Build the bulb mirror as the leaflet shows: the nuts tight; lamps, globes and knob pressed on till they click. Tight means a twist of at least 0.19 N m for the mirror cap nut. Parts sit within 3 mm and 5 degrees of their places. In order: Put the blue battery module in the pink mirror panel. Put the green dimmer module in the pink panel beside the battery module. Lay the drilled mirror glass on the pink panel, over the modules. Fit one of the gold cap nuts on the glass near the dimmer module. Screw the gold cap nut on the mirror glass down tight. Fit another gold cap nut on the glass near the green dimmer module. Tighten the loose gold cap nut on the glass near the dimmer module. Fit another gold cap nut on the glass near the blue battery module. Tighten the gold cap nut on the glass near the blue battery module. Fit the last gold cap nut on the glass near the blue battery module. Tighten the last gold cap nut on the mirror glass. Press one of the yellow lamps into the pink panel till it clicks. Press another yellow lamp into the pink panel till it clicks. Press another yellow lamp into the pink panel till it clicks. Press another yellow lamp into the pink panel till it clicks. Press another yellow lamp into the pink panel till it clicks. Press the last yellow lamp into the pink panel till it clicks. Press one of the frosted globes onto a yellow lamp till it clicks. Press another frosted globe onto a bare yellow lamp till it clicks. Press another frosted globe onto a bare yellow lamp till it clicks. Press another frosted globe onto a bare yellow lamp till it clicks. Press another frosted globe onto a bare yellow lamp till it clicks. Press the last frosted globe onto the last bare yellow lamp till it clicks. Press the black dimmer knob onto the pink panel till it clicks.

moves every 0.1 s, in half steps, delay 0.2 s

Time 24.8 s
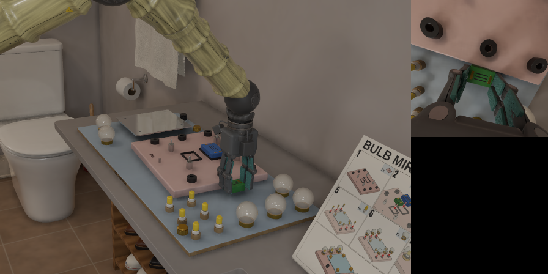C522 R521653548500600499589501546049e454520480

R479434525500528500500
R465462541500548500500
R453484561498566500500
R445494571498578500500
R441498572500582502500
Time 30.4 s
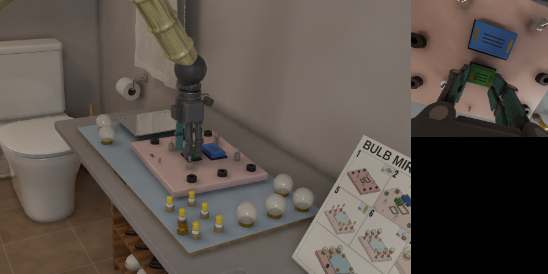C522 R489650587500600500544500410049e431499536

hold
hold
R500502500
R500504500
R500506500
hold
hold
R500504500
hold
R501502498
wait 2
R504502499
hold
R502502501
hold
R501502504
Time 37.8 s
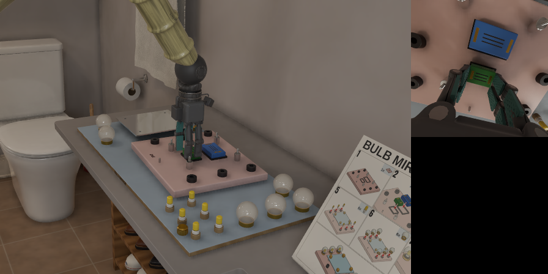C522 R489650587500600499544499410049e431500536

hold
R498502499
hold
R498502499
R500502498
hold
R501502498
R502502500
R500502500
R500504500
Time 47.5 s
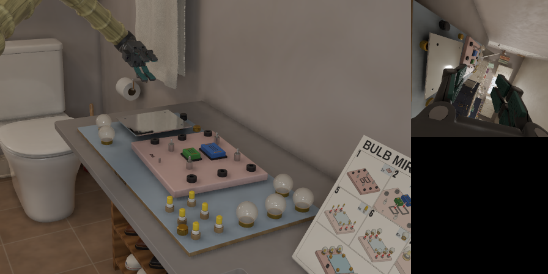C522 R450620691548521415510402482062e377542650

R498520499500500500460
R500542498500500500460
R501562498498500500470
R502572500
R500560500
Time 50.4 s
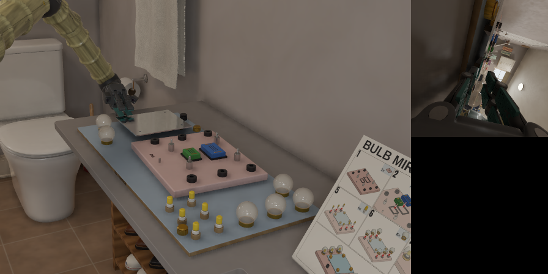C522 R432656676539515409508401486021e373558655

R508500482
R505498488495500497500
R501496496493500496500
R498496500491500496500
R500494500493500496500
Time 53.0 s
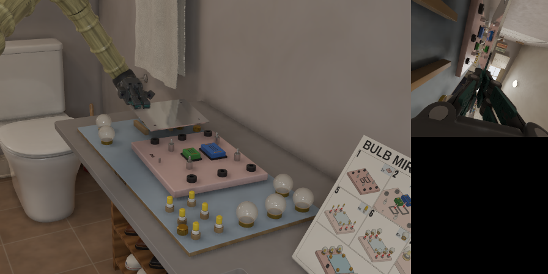C522 R452640645537508407505400493004e381537648

R556498417e538490487
R558498414497502497500e544494485
R558500416e544496485
R557500419499504496500
R546498427
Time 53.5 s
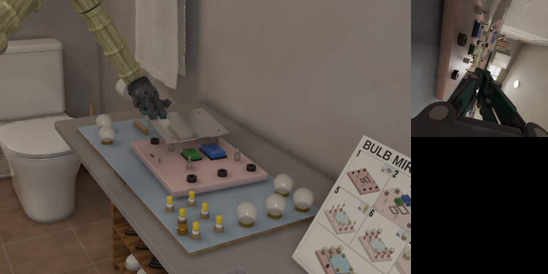C522 R466640625535508407504400493004e389534644

R539498441
R526506463
R512512483
R503510495
R500502498
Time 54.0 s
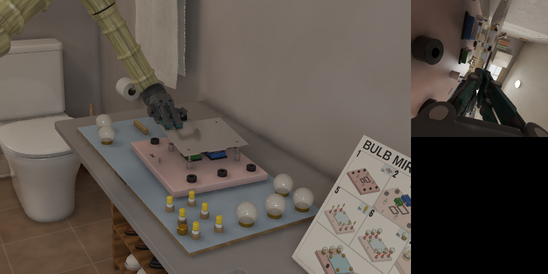C522 R478641607533508406503400493004e399534641

hold
R500498500497500497500
R500498500
hold
hold
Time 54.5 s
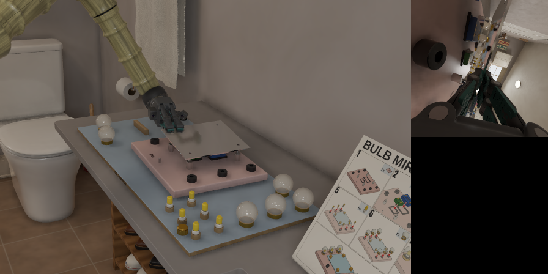C522 R478642607533507406503400493004e399535642

hold
hold
R498502500497502497500
R496506501
R498510500
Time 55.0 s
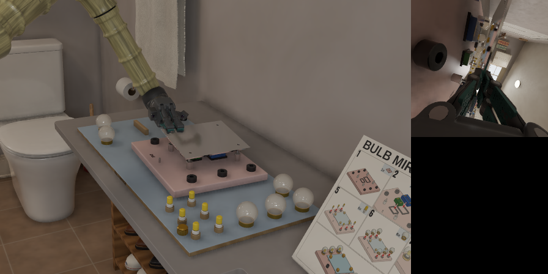C522 R478642607533507406503400493004e399535642

R498512500e508510500
R498514500e508510500
R500514500e505512503
R500512500e501514506
R498512500e499514506
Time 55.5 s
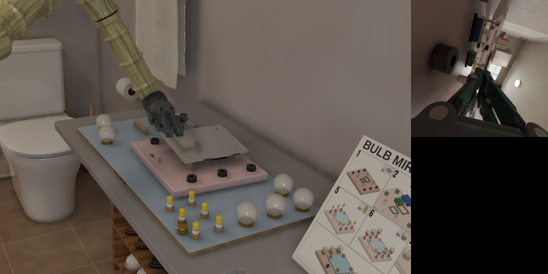C522 R478646607532507406502400494004e401538642

Re497510505
hold
hold
hold
R498502500507500502515
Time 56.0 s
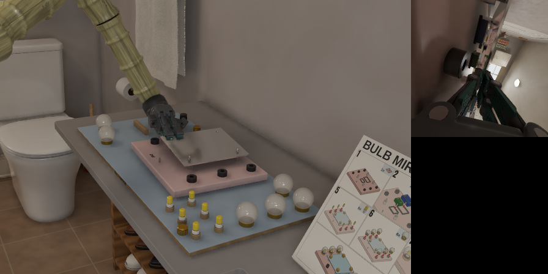C522 R478648607532506406502400495004e401540643

R499504502512500505500
R497502505514500507500
R497504505514500507500
R497502505512500507500
R497502505510500506500
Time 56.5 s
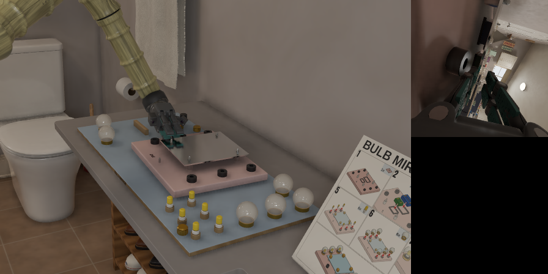C522 R477649608532516407507401485021e403535640

R495498514
R491494525
R489492531
R490488529
R494476518
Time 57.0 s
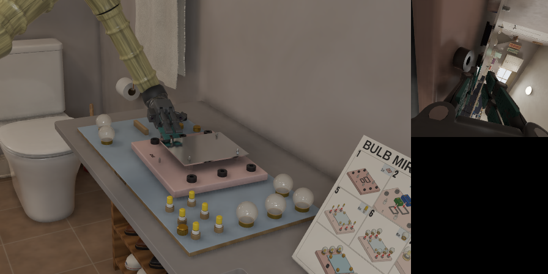C522 R476648612532521407510402481021e403532639

R498460507
R498440500e489452480
R498426499e488442474
R500424498
R500430500
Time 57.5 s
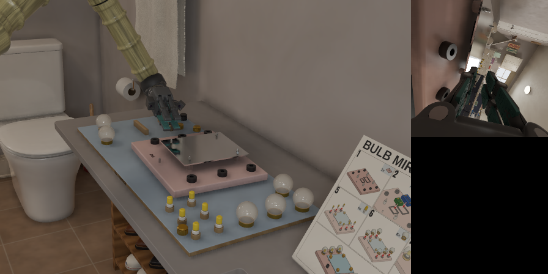C522 R475636615532521408510402481021e399523636

R500446500
R500464500
R500482500500500500500
hold
hold
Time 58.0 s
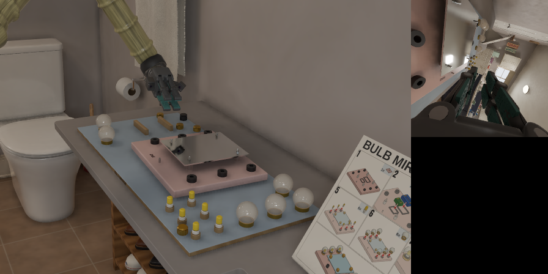C522 R475624615532521408510402481021e395514632

hold
B500500497
B500500487
B500500471
R501500496 B500500456
R502500493 B500500444
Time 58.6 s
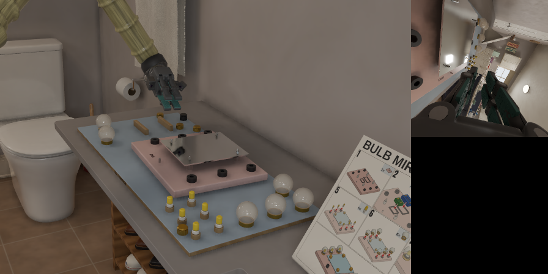C522 R477623611529521407509402481021e398514628

B500500435
R500500498 B500500429
R500500498 B500500427
B500500428
B500500433
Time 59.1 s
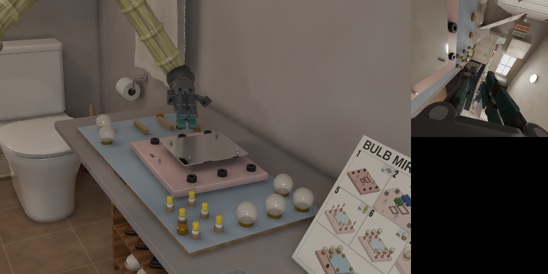C522 R490624567507521403505402479021e419514601

B500500441
R499498502 B500500453
B500500466
R499498504 B500500481
R499498504
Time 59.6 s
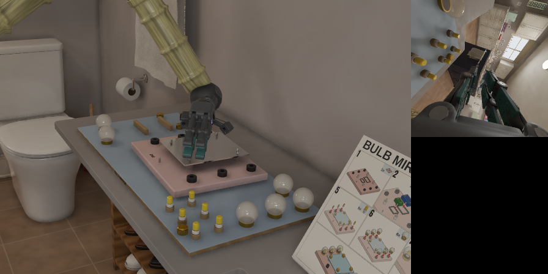C522 R493624525486521403500402478021e430514576

R499498506
hold
hold
hold
hold
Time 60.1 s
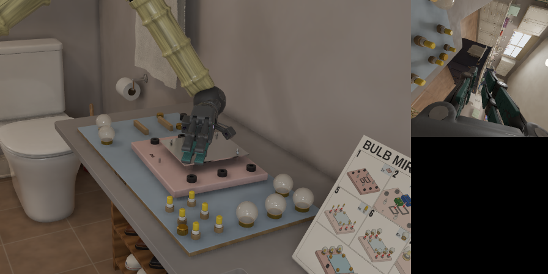C522 R493623522484521404499402478021e430514575

R500500498502500501500
R502500491507500504500
R503500485514500507500
R504500481521500509500e505468462
R505500476525498510500e505462452
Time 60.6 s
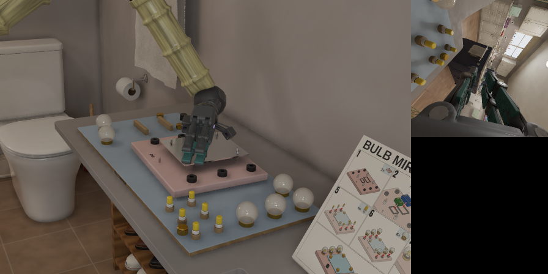C522 R494624521484524404502403475021e431511572

R504502474530498513500e508456438
R504504474534496514500e509452426
R505506476539494515500e508448414
R506508480543492515500e506446404
R505508485546488514500e502446397
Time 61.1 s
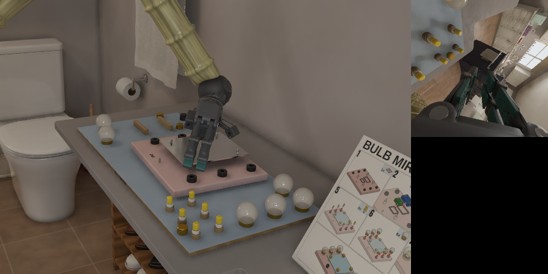C522 R495625514482547414513414451021e433500554

R504508489548486511500e499448391
R503508495550484511500e497452384
R505508503549480509500e494458380
R507506511548478505500e492466381
R504502518548478503500e488472382
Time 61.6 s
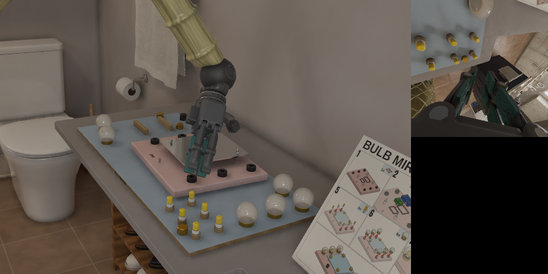C522 R496627511483577439531445422021e433487525

R505498521546480501500e487478386
R504496524545480498500e488484390
R505494530540478495500e488488400
R505492528535480494500e488494408
R505492528532482495500e489500420
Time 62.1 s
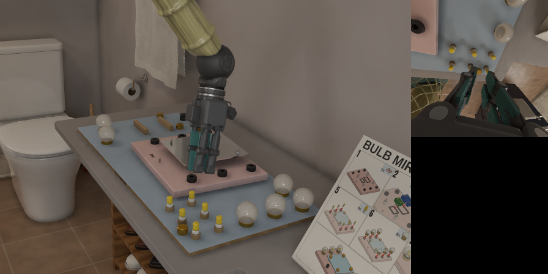C522 R498628516491596473548480414021e430481496

R504490524527486493500e490502431
R503490522521488495500e491504447
R502492516516492496500e494504458
R500494510509494496500
hold
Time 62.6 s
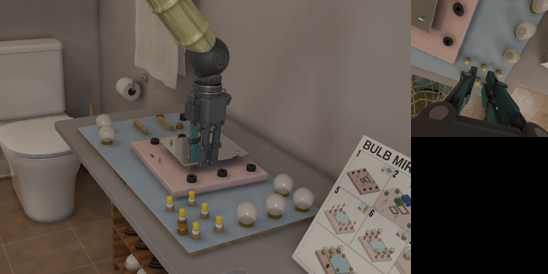C522 R499626523499600497560498420021e428482480

hold
hold
R500500502
hold
R499498502
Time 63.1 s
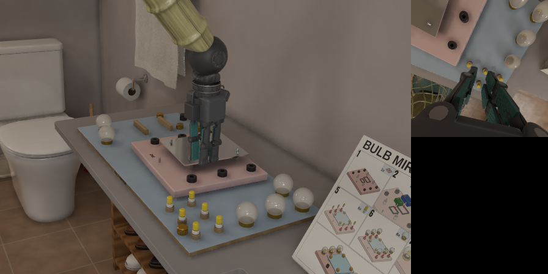C522 R499626524500600500561500421021e428482479

hold
hold
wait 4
R500500498
hold
hold
